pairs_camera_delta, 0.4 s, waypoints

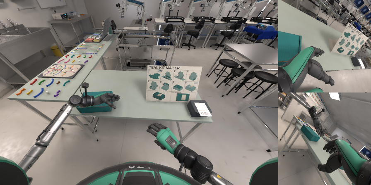R 72 228 485, -37 25 90, -54 -84 2, 55, tips 15 12 124, 21 82 125, 4 82 125, -12 83 122, -28 85 109. L -145 59 593, 90 38 20, 0 46 -89, 96, tips 15 12 123, 21 -106 124, 4 -106 125, -13 -107 122, -28 -105 102. Base. Head 0 45. Camera 1426, 0 -69 -73

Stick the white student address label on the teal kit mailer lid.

R: position x=+91 y=-11 z=+16 rotation rx=+4.0 ry=+5.6 rz=+8.0 grip=-21 thumb thumb_x=+1 thumb_y=+17 thumb_z=-2 index index_x=+0 index_y=-13 index_z=-1 middle middle_x=+0 middle_y=-9 middle_z=+0 ring ring_x=+0 ring_y=-12 ring_z=+0 little little_x=+0 little_y=-13 little_z=+0 | L: position x=+0 y=+0 z=+0 thumb thumb_x=+0 thumb_y=+0 thumb_z=+0 index index_x=+0 index_y=+1 index_z=+0 middle middle_x=+0 middle_y=+0 middle_z=+0 ring ring_x=+0 ring_y=+1 ring_z=+0 little little_x=+0 little_y=+0 little_z=+0 | base forward=+0 left=+0 turn_left=+0.0
